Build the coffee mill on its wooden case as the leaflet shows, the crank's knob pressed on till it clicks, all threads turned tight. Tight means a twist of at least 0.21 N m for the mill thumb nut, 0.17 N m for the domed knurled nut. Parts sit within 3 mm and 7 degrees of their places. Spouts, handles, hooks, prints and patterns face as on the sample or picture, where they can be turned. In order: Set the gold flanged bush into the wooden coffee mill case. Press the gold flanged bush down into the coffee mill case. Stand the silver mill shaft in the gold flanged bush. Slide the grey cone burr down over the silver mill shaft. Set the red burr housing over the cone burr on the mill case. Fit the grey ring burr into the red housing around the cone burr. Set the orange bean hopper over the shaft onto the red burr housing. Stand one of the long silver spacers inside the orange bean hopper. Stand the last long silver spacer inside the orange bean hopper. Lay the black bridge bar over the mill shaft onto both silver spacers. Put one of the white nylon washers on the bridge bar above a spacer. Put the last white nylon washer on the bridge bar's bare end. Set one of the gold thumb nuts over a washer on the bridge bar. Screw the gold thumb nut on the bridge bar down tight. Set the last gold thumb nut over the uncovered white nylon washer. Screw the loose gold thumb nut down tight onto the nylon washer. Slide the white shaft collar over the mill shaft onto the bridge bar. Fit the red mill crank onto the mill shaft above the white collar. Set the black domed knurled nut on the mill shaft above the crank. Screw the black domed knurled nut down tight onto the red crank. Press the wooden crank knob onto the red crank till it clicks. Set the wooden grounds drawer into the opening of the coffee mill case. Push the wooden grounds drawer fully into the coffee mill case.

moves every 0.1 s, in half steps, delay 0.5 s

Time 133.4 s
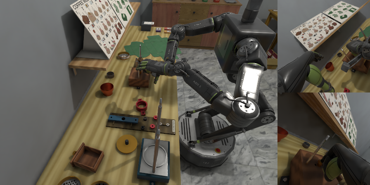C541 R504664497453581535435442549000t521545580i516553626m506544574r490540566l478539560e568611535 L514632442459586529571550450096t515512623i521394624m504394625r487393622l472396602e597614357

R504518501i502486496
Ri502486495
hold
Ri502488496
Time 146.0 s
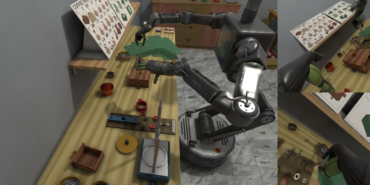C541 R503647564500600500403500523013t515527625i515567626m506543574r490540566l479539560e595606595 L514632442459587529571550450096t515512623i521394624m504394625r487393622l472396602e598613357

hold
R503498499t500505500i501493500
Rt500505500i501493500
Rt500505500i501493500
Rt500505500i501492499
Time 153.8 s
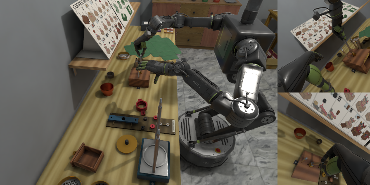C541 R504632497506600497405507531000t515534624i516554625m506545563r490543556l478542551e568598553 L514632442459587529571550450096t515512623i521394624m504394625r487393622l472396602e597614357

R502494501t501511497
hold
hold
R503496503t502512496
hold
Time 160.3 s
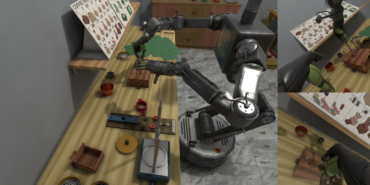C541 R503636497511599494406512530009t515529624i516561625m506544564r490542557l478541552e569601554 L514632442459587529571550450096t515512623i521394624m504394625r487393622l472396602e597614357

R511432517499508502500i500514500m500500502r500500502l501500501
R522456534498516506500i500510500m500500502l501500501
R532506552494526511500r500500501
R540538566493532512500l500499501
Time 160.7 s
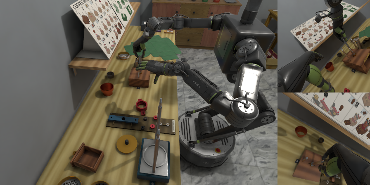C541 R503634497511599494406512530008t515530624i516564625m506543571r490540563l478540557e569601554 L514632442459587529571550450096t515512623i521394624m504394625r487393622l472396602e597614357

R541546568493532512500e531538567
R542546567496534511500e533534561
R543546563496534511500e535536556
R543548563496534511500
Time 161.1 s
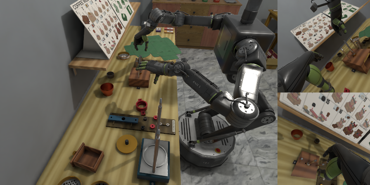C541 R506625502507599491408509539028t515517624i515577626m506543574r490540566l479540558e569596556 L514632441459586529571550450096t515512623i521394624m504394625r487393622l472396602e597614357

R540546564495532513500
R540546566495532513500
R540546564494532511500
R540544564494534511500
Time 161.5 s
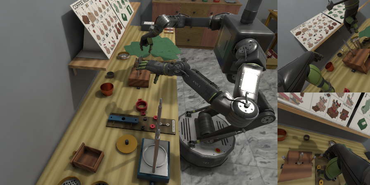C541 R514635516494599486420504561029t515516624i515578626m506543574r490540566l478539559e576604571 L514632442459587529571550450096t515512623i521394624m504394625r487393622l472396602e597614357

R542544565495534513500e549524540
R543546563495532513500
R541546562495532513500
R539548561496532511500
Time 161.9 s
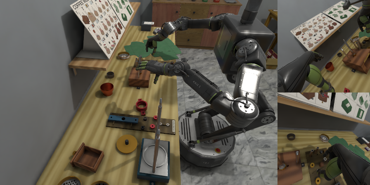C541 R522646530480597485438500578029t515516624i515578626m506543574r490540566l478539559e585613582 L514632442459587529571550450096t515512623i521394624m504394625r487393622l472396602e597614357

R536550558496530511500
R527546542497522508500
R516540521499512504500
R506528507e506504502
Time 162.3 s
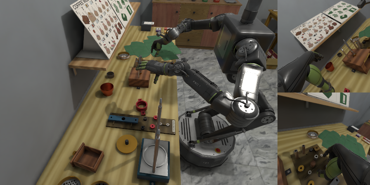C541 R531656544468594486459499591029t515516624i515578626m506543574r490540566l478539559e596619591 L514632442459587529571550450096t515512623i521394624m504394625r487393622l472396602e597614357

hold
hold
hold
hold
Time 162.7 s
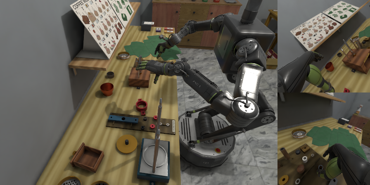C541 R537667555459591491478500597029t515516624i515578626m506543574r490540566l478539559e607625597 L514632442459587529571550450096t515512623i521394624m504394625r487393622l472396602e597614357

hold
hold
R501498498
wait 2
R502500501
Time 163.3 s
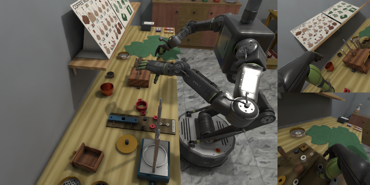C541 R537670555459591491478500598029t515516624i515578626m506543574r490540566l478539559e607625597 L514632442459587529571550450096t515512623i521394624m504394625r487393622l472396602e597614357

R503514497
R505530493500498500500
R505538493
R503540499
R502538501
R502530501
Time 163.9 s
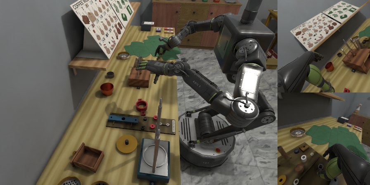C541 R537670555459591491478500598029t515516624i515578626m506543574r490540566l478539559e607625597 L514632442459587529571550450096t515512623i521394624m504394625r487393622l472396602e597614357

R502516501
hold
hold
Rt500505500i500495500
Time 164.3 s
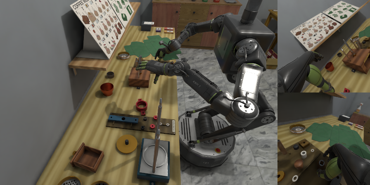C541 R537678554459591491478500597029t515516624i515578626m506543574r490540566l478539559e608629595 L514632442459587529571550450096t515512623i521394624m504394625r487393622l472396602e597614357

hold
Rt500505500i500494500
Rt500504500i500494500
Rt500504500i500494500
Ri500499500
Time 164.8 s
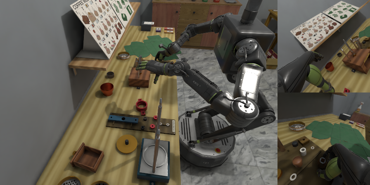C541 R537682554459591490477500597029t515516624i515578626m506543574r490540566l478539559e609631595 L514632442459587529571550450096t515512623i521394624m504394625r487393622l472396602e597614357

Ri500495499m500500499
Rt500510498i501488497m500500497r500500498l501500498
Rt501516496i502482495r500500497
Rt501517496m500500497r500500497l501501497
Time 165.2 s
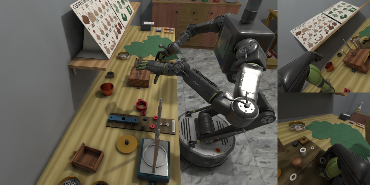C541 R537682554459591490478500597021t515521624i515571626m506543574r490540566l478539559e609631595 L514632442459587529571550450096t515512623i521394624m504394625r487393622l472396602e597614357

Rt501518496i503482495m500500497r500500497
Rm500500497r500500497l500500498
Rm500500497r500500497l500500498
Rm500500497r500500497l500500498
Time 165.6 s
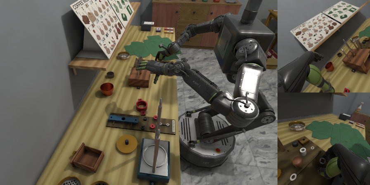C541 R537682554459591490478500597019t515522624i515569626m507543573r490540565l479539559e609631595 L514632442459587529571550450096t515512623i521394624m504394625r487393622l472396602e597614357

hold
R502494501m500500497r500501497l500501498
R502478501
R499458497
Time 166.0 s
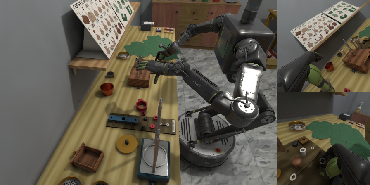C541 R537682554459591490478500597017t515523624i515568625m507543569r490540562l479540556e609631595 L514632442459587529571550450096t515512623i521394624m504394625r487393622l472396602e597614357

R490440481499502502500m500501498r500501499l500501499e473482492
R480430461500506500500e451486476
R471428445500508500500e434492454
R464432436498510499500m500501499r499501499e426494441
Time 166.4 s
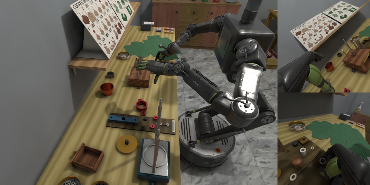C541 R537682554459591490477500597017t515523624i515568625m507543566r490540558l479540553e609630595 L514632442459587529571550450096t515512623i521394624m504394625r487393622l472396602e597614357

R461434432498510499500e415460441
R464434431498510499500e411412448
R465432434500510500500e416390444
R465432434500510500500e431400434
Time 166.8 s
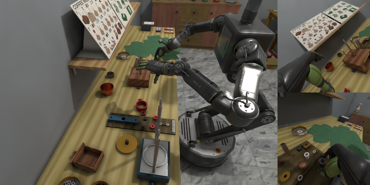C541 R535670550458590491480500598018t515523624i515568625m507544563r490542557l478541552e603628593 L514632442459587529571550450096t515512623i521394624m504394625r487393622l472396602e597614357

R463432433500510500500e443410428
R463432433498510499500e454424421
R463430433498510499500e462432418
R463432433498510499500e473434417
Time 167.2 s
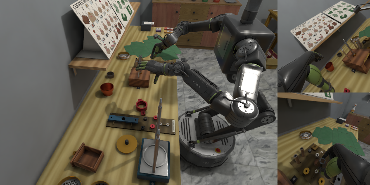C541 R526656535458591494487501599018t515523624i515568625m507545562r490542556l478542551e585618580 L514632442459587529571550450096t515512623i521394624m504394625r487393622l472396602e597614357

R463434433500510500500e479444411
R463434433500510500500e487446403
R466452436498510499500e493456404
R468476441499510502500
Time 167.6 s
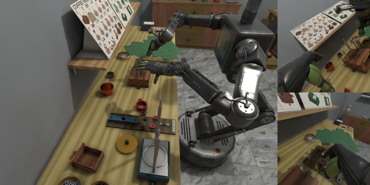C541 R518641521458591498496500600018t515523624i515568625m507545562r490542556l478542551e572598565 L514632442459587529571550450096t515512623i521394624m504394625r487393622l472396602e597614357

R478502462499506502500
R492526486t503518495
R499522502
hold
